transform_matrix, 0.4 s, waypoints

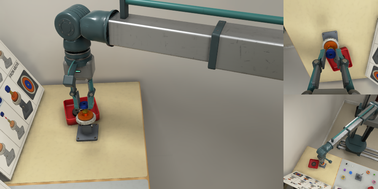R 855 -358 109, 0 0 -100, 99 -11 0, 25. Camera 733 430 634, -4 -84 -54, -100 5 -1
matrix: 0.110 0.994 0.002 0.855 0.994 -0.110 -0.001 -0.358 0.000 0.002 -1.000 0.109; gripper: 0.025

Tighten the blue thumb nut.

matrix: 0.936 0.353 0.001 0.855 0.353 -0.935 -0.003 -0.359 0.000 0.003 -1.000 0.110; gripper: 0.000
